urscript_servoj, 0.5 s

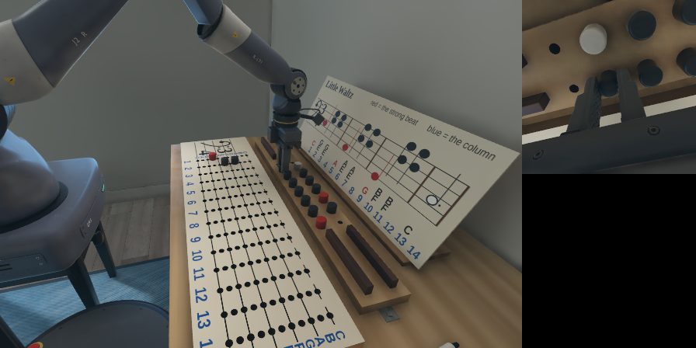R joints -15 63 61 0 56 15, 613 145 18, -1 0 -100, -1 -100 0, 20. Torso joints 506. Base. Camera 359 -481 383, 25 83 -50, 96 -28 1
servoj([-0.2567, 1.1062, 1.0674, -0.0031, 0.9736, 0.2696])
rq_move(209)
set_torso([0.506])
set_base([0.000, 0.000, 0.0000])

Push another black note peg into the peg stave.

servoj([-0.2698, 1.0062, 1.1284, -0.0030, 1.0125, 0.2827])
rq_move(255)
set_base([0.000, 0.000, -0.0003])
